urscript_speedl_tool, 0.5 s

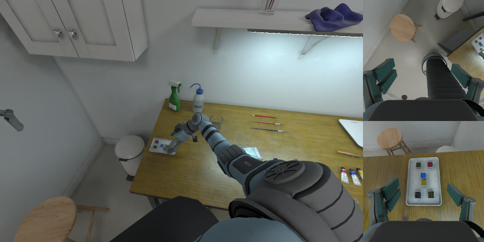R -64 650 483, -64 77 4, 16 9 98, 106. L -482 299 228, 0 100 0, 81 0 58, 120. Camera 695, 0 71 70, 100 0 0

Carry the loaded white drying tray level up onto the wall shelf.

speedl(in_tool([-0.017, 0.002, 0.043, 0.00, 0.00, 0.01]), a=5) # right
rq_move(29) # right
speedl(in_tool([0.000, 0.000, 0.000, 0.00, 0.00, 0.00]), a=5) # left
rq_move(0) # left
